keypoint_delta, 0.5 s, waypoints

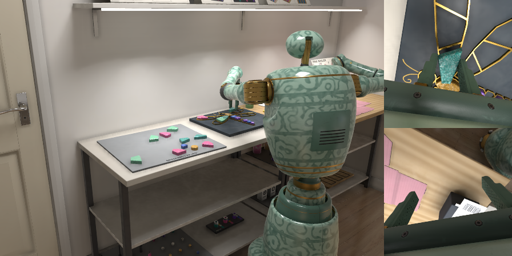R 828 486 1956, 0 100 0, -25 0 -97, 110. L 260 575 2078, 0 100 0, 74 0 -67, 34. Base. Camera 638, 0 32 95, 100 0 0

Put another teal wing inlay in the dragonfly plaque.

R500500500 L500518500498499503504499497 B500500500
